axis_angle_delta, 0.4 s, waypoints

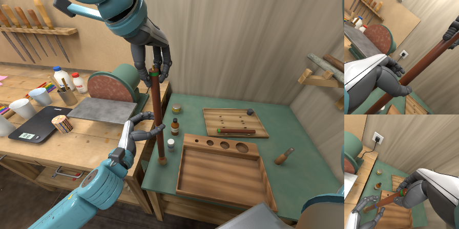R 433 -104 428, 0 1 -100, 52 -85 -1, 15, tips 15 30 124, 21 59 126, 4 61 125. L 432 -98 277, 21 -97 -8, -98 -21 0, 41, tips 15 -19 124, 21 -74 125, 4 -74 125. Base. Head -22 44. Camera 133 -31 600, 67 -27 -69, -38 -93 0

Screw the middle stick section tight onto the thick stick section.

right position: 0.3 0.2 -0.1; rotation: -0.93 0.36 0.02 0.5; gripper: 0.0; thumb: 0.2 1.9 -0.6; index: -0.1 -1.4 -0.5; middle: 0.0 -0.6 -0.3
left position: 0.2 0.1 3.9; rotation: 0.07 -0.02 -1.00 3.4; thumb: 0.0 0.0 0.0; index: 0.0 0.0 0.0; middle: 0.0 0.0 0.0
base: 0.0 0.0 0.0
